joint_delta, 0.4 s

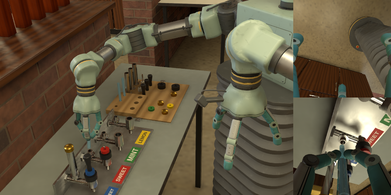R joints 71 45 -72 80 -131 95 62, 599 -291 145, 16 14 -98, -54 84 3, 6, tips 0 -11 146, 10 6 146, -10 6 147. L joints 102 48 -79 121 -119 129 -60, 399 214 354, 0 0 -100, 0 -100 0, 142, tips 0 82 147, 71 -41 147, -71 -41 147. Torso joints 460. Base. Camera 862 664 849, -40 -76 -51, -87 50 -6

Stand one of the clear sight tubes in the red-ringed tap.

R489492501481505490492494t500510495i487493492m513492492 B500500500
